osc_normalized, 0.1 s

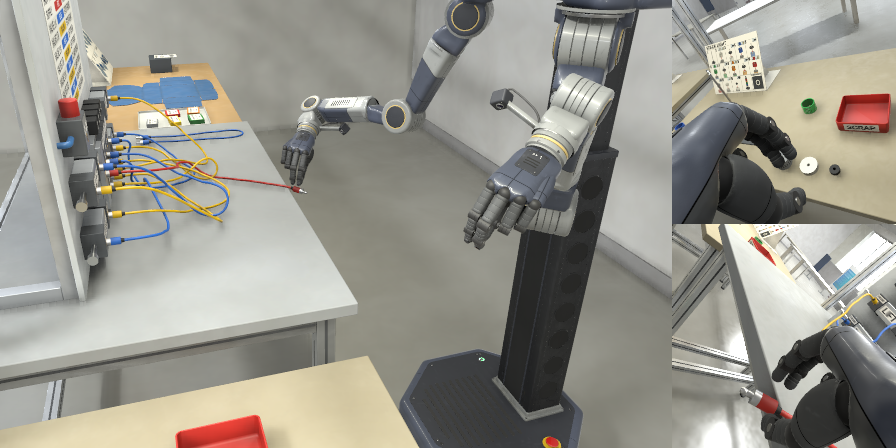R 469 -381 864, 29 28 -91, 43 81 39, 32, tips 15 24 124, 23 70 126, 6 71 125, -10 41 66, -22 39 60. L 412 452 1103, 32 -8 -94, -78 -60 -21, 27, tips 15 -26 124, 23 -68 125, 6 -68 126, -10 -41 66, -22 -39 60. Base. Camera 843 1095 1492, -28 -85 -45, -95 31 1

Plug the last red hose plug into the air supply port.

[0.005, 0.007, -0.027, 0.010, -0.008, 0.000, 0.34, 0.000, 0.000, 0.000, 0.000, 0.000, 0.000, 0.000, 0.000, 0.000, 0.000, 0.000, 0.000, 0.000, 0.000, 0.000, 0.000, 0.000, 0.000, 0.000, 0.000, 0.000, 0.43, 0.000, 0.000, 0.000, 0.000, 0.000, 0.000, 0.000, 0.000, 0.000, 0.000, 0.000, 0.000, 0.000, 0.000, 0.000, 0.000, 0.000, 0.000]
